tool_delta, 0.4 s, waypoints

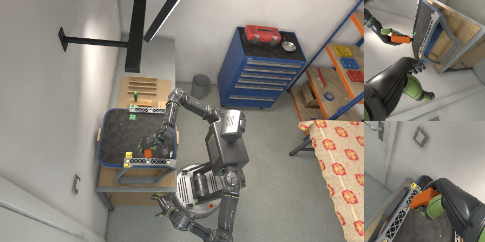R -32 1265 564, 2 100 0, -99 1 -11, 36, tips 15 22 124, 22 72 126, 4 74 125, -13 65 121, -27 68 109. L 40 1320 264, -58 81 -9, 13 -1 -99, 73, tips 15 -3 125, 21 -91 126, 4 -91 125, -13 -91 122, -27 -92 108. Base. Camera 2486, 11 84 53, 99 -13 0

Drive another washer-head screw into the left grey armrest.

R500498512501499500484t505542482i498474492m500485496r501496499l500500500 L500500501501500500499t500501500i500500500m500500500r500501500l500500500 B500500501
